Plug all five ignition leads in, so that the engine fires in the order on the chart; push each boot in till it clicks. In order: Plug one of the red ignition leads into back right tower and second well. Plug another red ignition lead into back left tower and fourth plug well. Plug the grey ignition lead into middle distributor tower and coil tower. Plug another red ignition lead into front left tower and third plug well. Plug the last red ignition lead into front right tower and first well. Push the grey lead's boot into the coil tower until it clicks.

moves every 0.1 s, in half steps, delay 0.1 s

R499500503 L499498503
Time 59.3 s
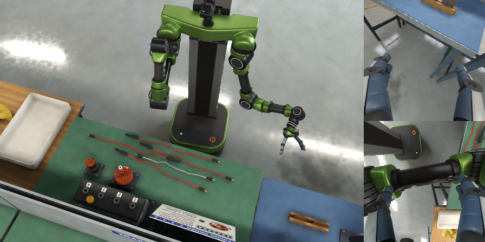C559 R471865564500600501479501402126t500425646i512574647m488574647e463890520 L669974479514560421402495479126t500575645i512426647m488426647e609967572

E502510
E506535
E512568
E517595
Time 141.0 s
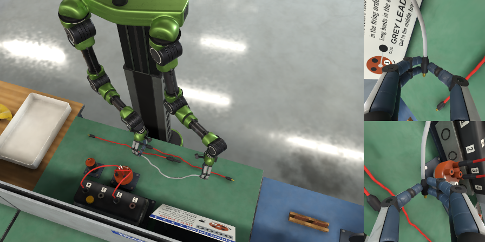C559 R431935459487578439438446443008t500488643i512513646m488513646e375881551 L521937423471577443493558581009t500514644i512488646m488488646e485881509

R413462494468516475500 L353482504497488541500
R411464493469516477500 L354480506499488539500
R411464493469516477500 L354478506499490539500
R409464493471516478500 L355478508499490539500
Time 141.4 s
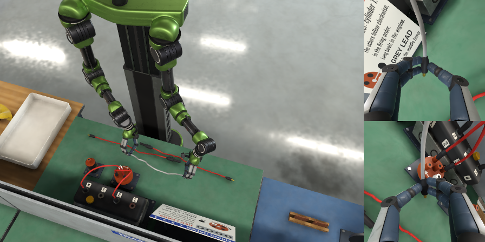C559 R418929457491569428426447459008t500487644i512512646m488512646e366881564 L498934423460568439474556579009t500514644i512488646m488488646e478881516

R409466493471516478500 L355476508499490539500
R409466493471516478500 L355476508499490539500
R409468493469516479500 L355474508498490537500
R411468493469516477500 L355476510499488539500
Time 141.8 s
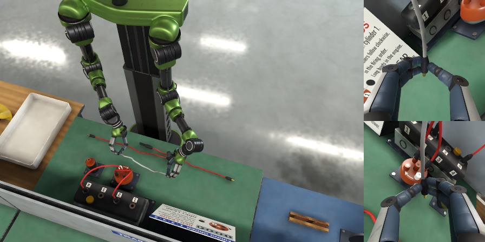C559 R402922455493556418415453475008t500487644i512512646m488512646e365878579 L471930424449558436457548577009t500514644i512488646m488488646e474881526

R410470491469518477500 L355474510497488539500
R410470491468518475500 L356476512496486544500
R410472491466520474500 L357476514496484544500
R410474491465520472500 L360476519495482546500
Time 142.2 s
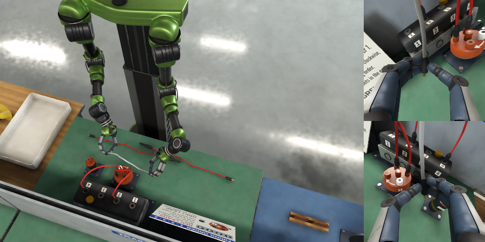C559 R387917453492543410408462490008t500487644i512512646m488512646e371876587 L448925425443545431443538572009t500514644i512488646m488488646e474880535

R413478492463522473500 L364476524493482547500
R416480491463522473500 L373478531493480547500
R422486493463522473500 L385482535493478547500
R432496492463520473500 L400490536495476546500
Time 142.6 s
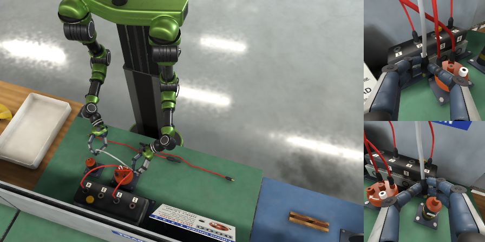C559 R375914451488529405403475505008t500487644i512512646m488512646e377875588 L428922427441531425429526566009t500514644i512488646m488488646e478879541

R443508494465518472500 L421504534496474544500
R460522495471516476500 L446522527497476535500
R474530498477514483500 L470534517498480524500
R487526500 L488530508498488513500
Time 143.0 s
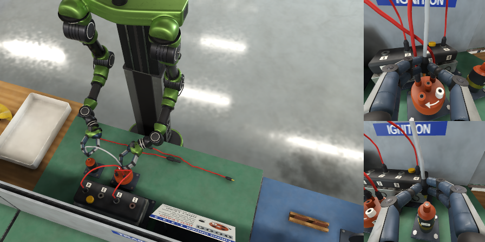C559 R365915450480512403402494519008t500487644i512512646m488512646e381876584 L413921433448514416416507554009t500514644i512488646m488488646e487878543

Lt500482492i500518492m500516493
L499506503t500485494i500516493m500514494
hold
hold
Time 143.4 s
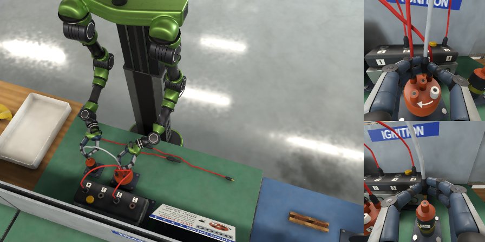C559 R364917450478508403403498522008t500487644i512512646m488512646e380877583 L412924433450511414414504550009t500514644i512488646m488488646e487878542

hold
hold
hold
R502500499
hold
hold
R502498499
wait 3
